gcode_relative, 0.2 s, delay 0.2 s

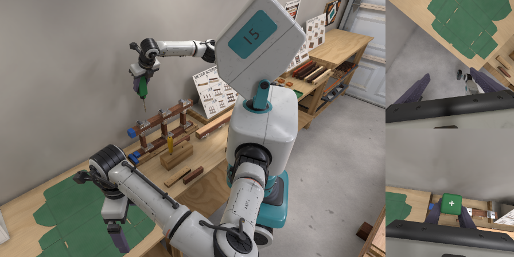R 630 -154 441, 44 -24 -87, -48 -88 0, 42. L 346 455 383, 0 0 -100, 33 -94 0, 128. Base. Camera 63 718 1020, 25 -72 -64, -95 -32 -1

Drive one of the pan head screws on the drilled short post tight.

T1 G91 G1 X0.8 Y0.1 Z-6.5 A0.0 B0.0 C0.0 S31.8
